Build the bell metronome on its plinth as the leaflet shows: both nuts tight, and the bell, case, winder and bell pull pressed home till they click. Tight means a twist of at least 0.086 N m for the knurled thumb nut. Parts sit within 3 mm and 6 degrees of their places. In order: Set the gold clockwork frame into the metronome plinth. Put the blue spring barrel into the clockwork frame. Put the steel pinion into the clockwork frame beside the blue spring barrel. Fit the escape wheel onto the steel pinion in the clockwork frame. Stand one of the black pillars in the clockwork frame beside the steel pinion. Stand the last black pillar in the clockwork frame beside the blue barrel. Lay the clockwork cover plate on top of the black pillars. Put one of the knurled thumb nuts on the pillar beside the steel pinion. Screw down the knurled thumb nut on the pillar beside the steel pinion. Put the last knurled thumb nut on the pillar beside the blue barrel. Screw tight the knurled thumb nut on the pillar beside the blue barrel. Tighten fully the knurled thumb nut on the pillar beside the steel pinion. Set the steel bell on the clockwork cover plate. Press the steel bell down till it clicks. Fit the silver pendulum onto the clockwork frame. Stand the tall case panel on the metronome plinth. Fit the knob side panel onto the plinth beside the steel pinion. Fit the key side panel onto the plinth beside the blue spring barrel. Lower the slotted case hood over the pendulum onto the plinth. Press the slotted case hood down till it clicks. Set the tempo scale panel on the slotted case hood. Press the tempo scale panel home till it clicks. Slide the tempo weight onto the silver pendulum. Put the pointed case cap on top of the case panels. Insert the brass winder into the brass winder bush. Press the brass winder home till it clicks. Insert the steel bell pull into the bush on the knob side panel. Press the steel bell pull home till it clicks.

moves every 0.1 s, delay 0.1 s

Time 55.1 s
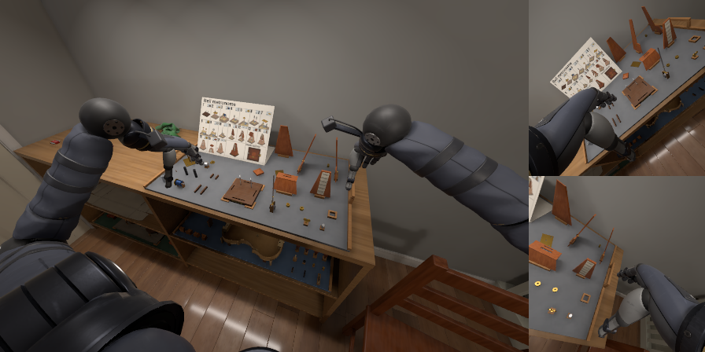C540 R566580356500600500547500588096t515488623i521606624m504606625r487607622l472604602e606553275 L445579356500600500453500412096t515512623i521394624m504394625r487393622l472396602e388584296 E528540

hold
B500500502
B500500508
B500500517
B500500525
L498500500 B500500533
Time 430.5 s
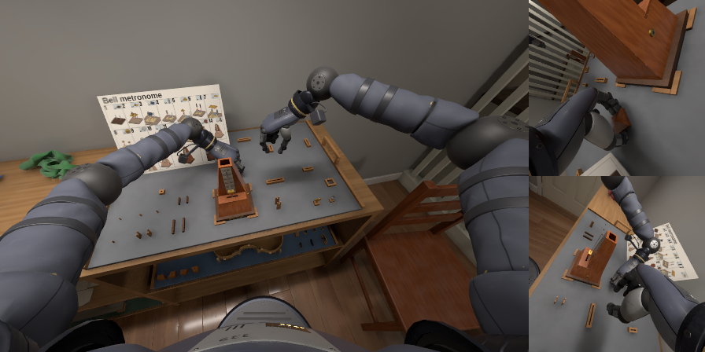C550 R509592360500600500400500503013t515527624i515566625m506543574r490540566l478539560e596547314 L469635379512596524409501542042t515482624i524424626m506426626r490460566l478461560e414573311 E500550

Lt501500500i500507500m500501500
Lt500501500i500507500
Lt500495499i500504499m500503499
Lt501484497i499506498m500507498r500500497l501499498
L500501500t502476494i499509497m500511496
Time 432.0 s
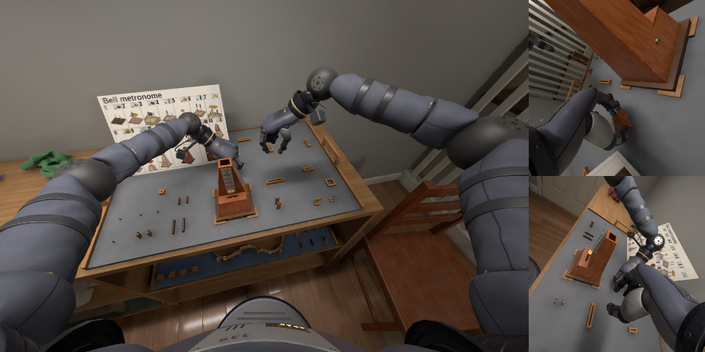C550 R509592360500600500400500503013t515527624i515566625m506543574r490540566l478539560e596547314 L469631379512596524409501542035t515480624i524430625m507430625r490459557l478459552e412570311 E500550

hold
L501500499
Lr499498499l500499500
L500500499
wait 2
L500489497500497500500
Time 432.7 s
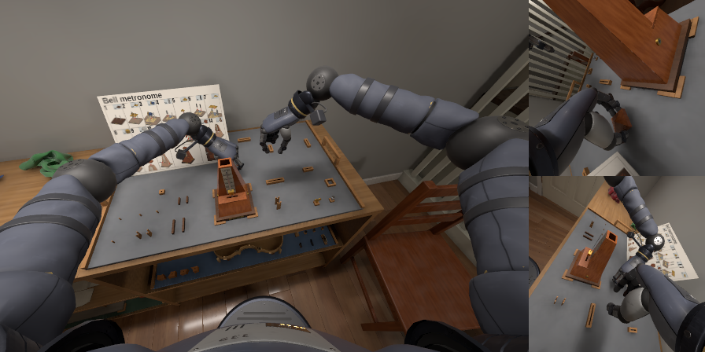C550 R509592360500600500400500503013t515527624i515566625m506543574r490540566l478539560e596547314 L470631379512596524409501542035t515480624i524430625m507430625r490457556l478458551e412570311 E500550

L501476495500494500500
L501461492500491500500
L502451489500488500500e474475491
L502446488500487500500e474472489
L502446488500487499500e478472490
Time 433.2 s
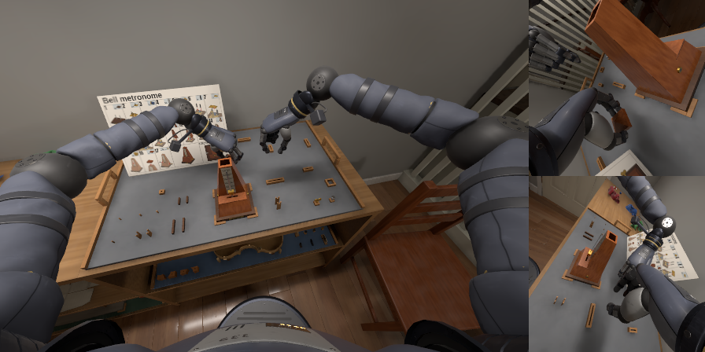C550 R509592360500600500400500503013t515527624i515566625m506543574r490540566l478539560e596547314 L470613375508596525404500528035t515480624i524430625m507430625r490457556l478458551e403563308 E500550

L503446488500487499500
L503447488500487500500
L503452484500487500500t503477495
L504459478500487500500
L505470469500487500500e483478484
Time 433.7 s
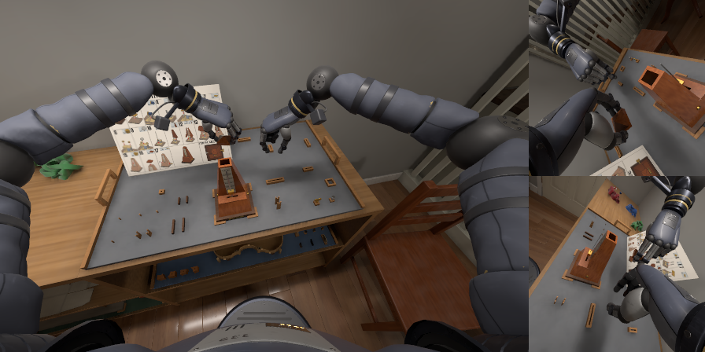C550 R509591360499600500400500503013t515527624i515566625m506543574r490540566l478539560e596547314 L471585368502596527400501504035t515480624i524430625m507430625r490457556l478458551e393548302 E500550

L507481461500487500500
L508491453500487499500
L508498451500487499500
L506506463500491500500
L504511481499495500500
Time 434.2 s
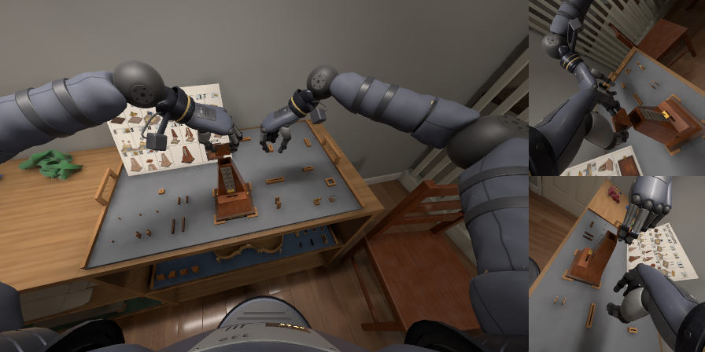C550 R509591360500600500400500503013t515527624i515566625m506543574r490540566l478539560e596546314 L475578346495596528402501480035t516480624i524430625m507430625r490457556l478458551e384540293 E500550

L502509494
hold
hold
hold
L499501499
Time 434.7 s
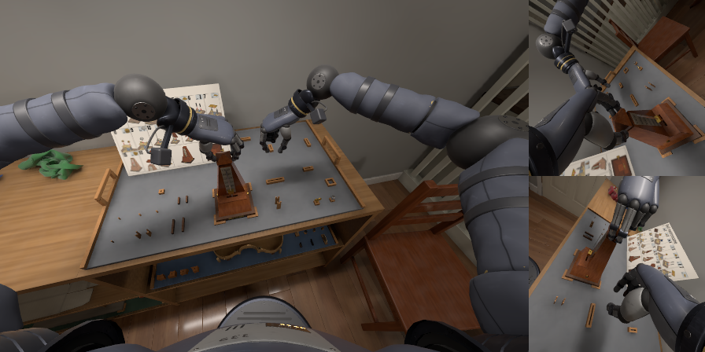C550 R509591360500600500400500503013t515527624i515566625m506543574r490540566l478539560e596546314 L476581343495596527403501478035t516479624i524430625m507430625r490457556l478458551e383541292 E500550

L499503500
L500505501
L500505501
L500503500
hold
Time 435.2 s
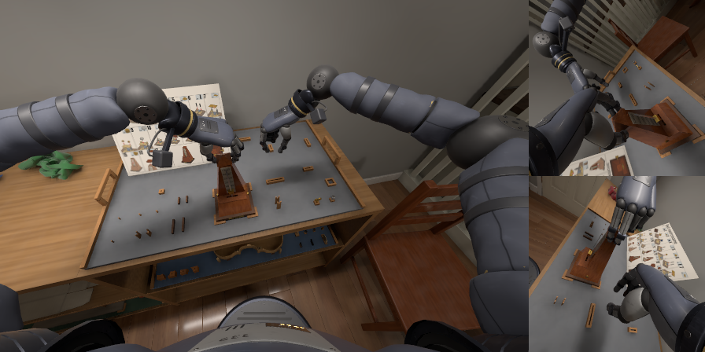C550 R509591360500600500400500503013t515527624i515566625m506543574r490540566l478539560e596546314 L475583343495596527403501478035t516479624i524430625m507430625r490457556l478458551e383542291 E500550

hold
L500504500t503469490i498515496m499515495
L500507500t503467489i498516496m499516494
L500509499t503466489i498517496m499517494
L500512500
hold
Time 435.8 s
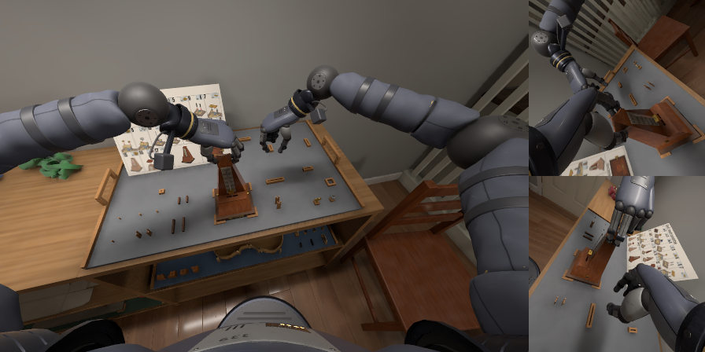C550 R509591361500600500400500503013t515527624i515566625m506543574r490540566l478539560e596547314 L475584343495596528403501478034t515479624i524430625m506430625r490457556l478458551e383542292 E500550

Li498518495
L500506500
L500501500t503474493i498513497m500512496e500496500
L500501500t501491499i499505499m500504499
Lt500501500i500499500m500499500
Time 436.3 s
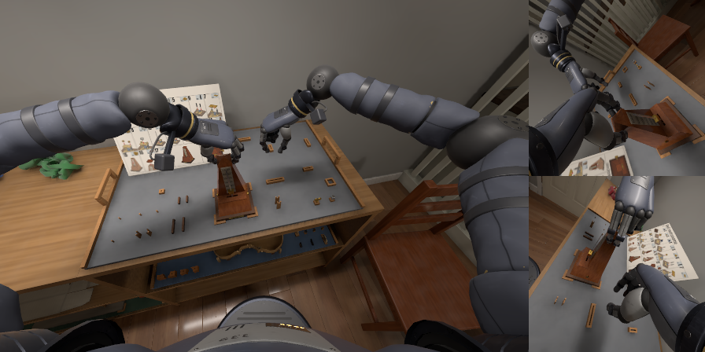C550 R509591360500600500400500503013t515527624i515566625m506543574r490540566l478539560e596547314 L475584343495596528403501477034t515479624i524430626m506430625r490457556l478458551e383542292 E500550

Lt499502500i500498500m500498500
Lt500503500i500497500m500497500
Lt500503500i500496500m500496500
Lt500505500i500493500m500494500r500502504l501502503
L500499500t501503500i500495500r500501503l500501503
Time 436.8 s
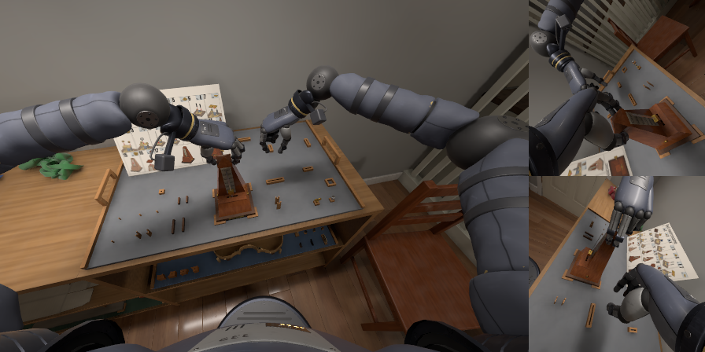C550 R509591360500600500400500503013t515527624i515566625m506543574r490540566l478539560e596547314 L475585343495596527403501478042t514483625i524427626m506427625r490457556l478458551e383542291 E500550

Lt501501500r500502507l500501504
Lr500500504l500501502
Lt500499500r500500504l501502504
Lr500500502
Lr500500502l501501503
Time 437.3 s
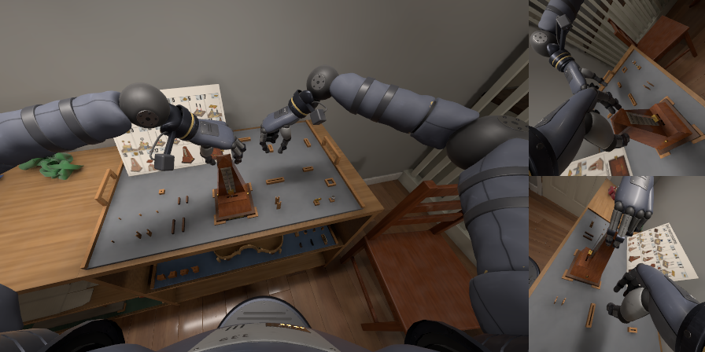C550 R509591360500600500400500503013t515527624i515566625m506543574r490540566l478539560e596547314 L475585343495596527403501478049t515485625i524422626m506422625r490459563l478461557e383542291 E500550

Lr500500502
Ll500500502
R501501500501501499500t500503500i500497500 L500499500r500501501
R505504497503505498500t501510498i501490498m500500499r500500499l501500499 L500492500
R511508493506510497500t500503500i500498500m500500501r500500501l501500500 L500483500r500501501
R519514489510517496500t500511497i501489497m500500499r500500499l501500499 L500479499
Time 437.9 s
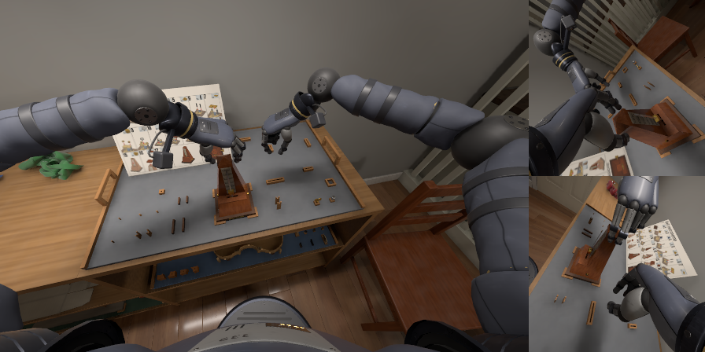C550 R511593360502600503400501509005t516532624i516561625m507543573r490540565l479539559e597546313 L475582343495596527403501478048t515485625i524422626m506422625r490460566l478461560e383541291 E500550

R524518486513522495500t502522491i504479491m500500497r500500497l500500497 L501481499
R525520485514524495500t499497501i499503501m500500501r500500501l500500501 L501488499
R524521485514525495500t499490503i498511503m500500502r500500501l500500501
R523521486515525495500
R523521486515525494500i498504501
